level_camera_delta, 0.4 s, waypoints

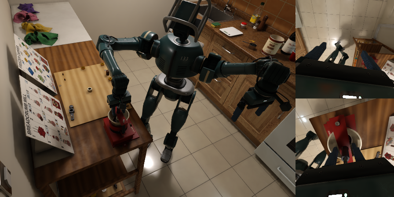R -73 794 679, -2 100 -1, -89 -2 -46, 44. L 454 556 503, 0 100 0, -95 0 -32, 110. Base. Camera 989, 7 71 71, 99 -10 0

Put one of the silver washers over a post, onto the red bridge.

R500457501500500500500 L500500500
